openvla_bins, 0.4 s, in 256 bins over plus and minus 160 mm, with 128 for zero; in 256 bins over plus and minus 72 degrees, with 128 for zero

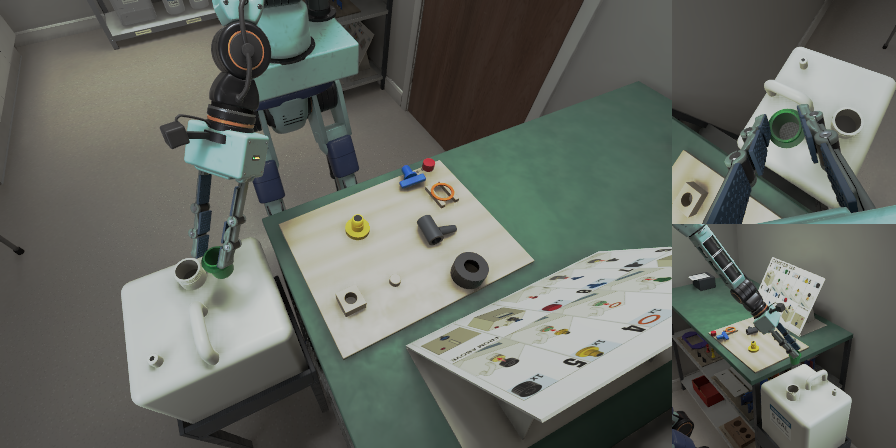R -187 37 540, -22 93 29, -91 -30 27, 35. Base. Camera 597, -3 -58 -81

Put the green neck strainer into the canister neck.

57 137 144 129 142 146 0 128 128 128
